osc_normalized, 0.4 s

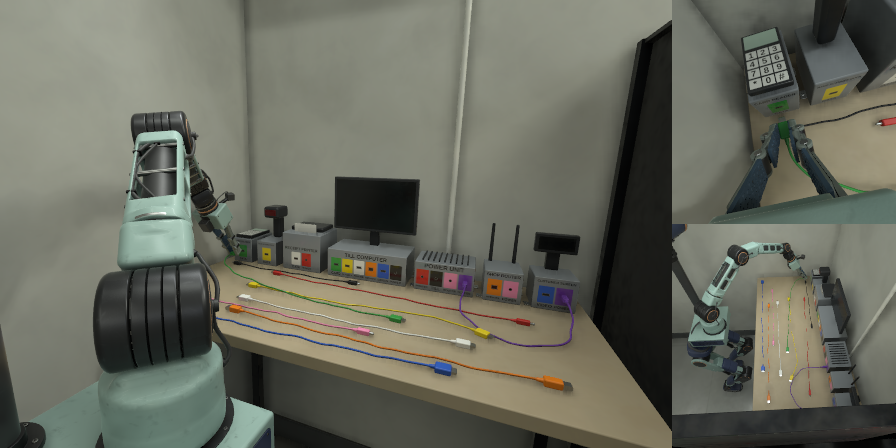R 657 418 62, 56 0 -83, 0 -100 0, 17. Base. Camera -218 -316 363, 91 37 -19, 38 -92 2

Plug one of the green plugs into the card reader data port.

[0.047, 0.006, -0.010, 0.000, 0.000, 0.000, 1.00, 0.000, 0.000, 0.000]
